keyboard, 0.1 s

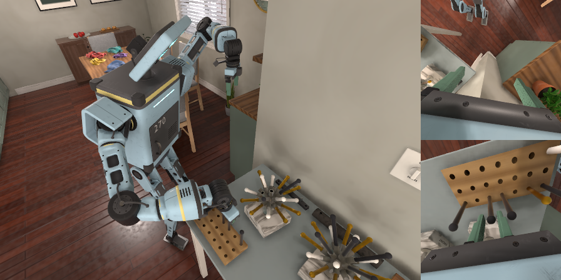R 30 819 478, 17 98 12, -57 0 82, 27. L 86 525 1056, 0 100 0, 39 0 92, 110. Base. Camera 1742, -4 64 77, 100 6 0

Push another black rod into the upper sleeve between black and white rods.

R> x27
